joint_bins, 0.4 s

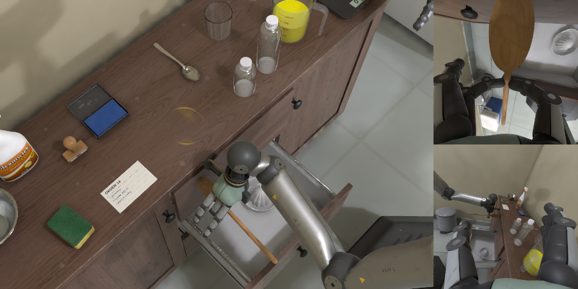R joints 33 47 -6 108 -64 31 126, 538 -137 1100, 17 98 -7, 91 -13 39, 126, tips 0 -75 145, 23 74 147, 0 74 147, -23 74 147. L joints 22 26 -18 87 46 -112 53, 551 421 728, 0 26 -96, -1 -96 -26, 4, tips 0 13 128, 23 -77 145, 0 -8 130, -23 -88 141. Torso joints 652. Camera 219 738 2017, 33 -30 -89, -69 -72 -2

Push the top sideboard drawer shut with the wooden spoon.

128 128 128 128 128 128 128 255 128 128 128 128 128 128 128 128 128 128 128 128 133 125 129 120 126 131 127 0 128 128 128 128 128 128 128 128 128 128 128 128 128
